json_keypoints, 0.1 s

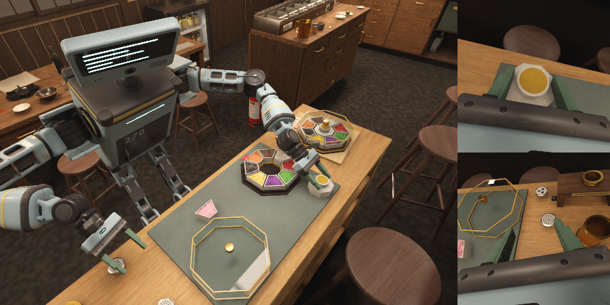R 554 -334 168, 79 22 -58, 27 -96 -1, 68. L 772 346 62, 85 1 -53, 1 -100 1, 64. Base. Camera 990 -374 855, -52 51 -68, 72 69 -4
{"right": {"points": [460.0, -361.1, 236.9, 542.6, -291.9, 168.0, 566.3, -377.1, 167.5]}, "left": {"points": [669.8, 345.6, 125.7, 772.0, 304.3, 62.4, 771.1, 388.2, 61.8]}, "base": [0.0, 0.0, 0.000]}

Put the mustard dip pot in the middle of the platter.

{"right": {"points": [459.9, -361.3, 236.7, 542.6, -291.9, 168.1, 566.2, -377.2, 167.4]}, "left": {"points": [669.8, 345.6, 125.7, 771.9, 314.7, 62.3, 771.2, 377.8, 61.9]}, "base": [0.0, 0.1, 0.000]}
